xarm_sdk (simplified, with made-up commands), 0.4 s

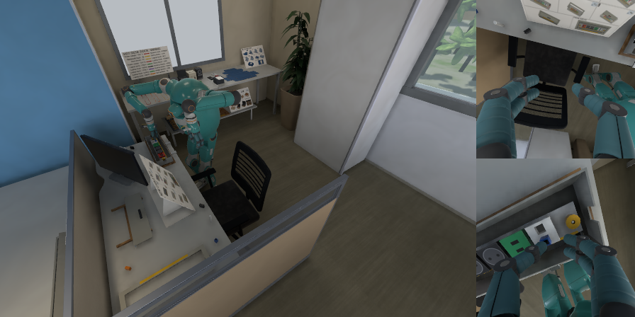R 290 -201 828, -1 -5 -100, -65 -76 5, 26, tips 0 -22 146, 12 20 147, -12 20 146. L 369 484 1118, 1 0 -100, -16 -99 0, 51, tips 0 35 146, 12 -33 147, -12 -34 146. Base. Camera 934 1277 1815, -57 -48 -66, -63 78 -3
right.set_servo_cartesian([290.1, -201.1, 828.2, 177.2, -1.4, -40.6])
right.set_gripper_position(173)
right.move_thumb(0.0, -22.4, 145.9)
right.move_index(11.5, 20.4, 146.5)
right.move_middle(-11.5, 20.3, 146.4)
left.set_servo_cartesian([369.5, 484.5, 1117.9, -179.8, -0.5, -9.1])
left.set_gripper_position(346)
left.move_thumb(0.0, 34.7, 145.8)
left.move_index(11.5, -33.5, 146.6)
left.move_middle(-11.5, -33.8, 146.5)
base.move(0.0, 0.0, 0.0)

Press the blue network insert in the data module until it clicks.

right.set_servo_cartesian([285.8, -206.6, 814.1, 177.1, -1.4, -40.6])
right.set_gripper_position(169)
right.move_thumb(0.0, -22.1, 145.9)
right.move_index(11.5, 20.3, 146.6)
right.move_middle(-11.5, 20.5, 146.4)
left.set_servo_cartesian([369.7, 484.8, 1117.6, -179.8, -0.4, -9.1])
left.set_gripper_position(345)
left.move_index(11.5, -33.7, 146.6)
left.move_middle(-11.5, -34.0, 146.5)
base.move(0.3, 0.0, 0.0)
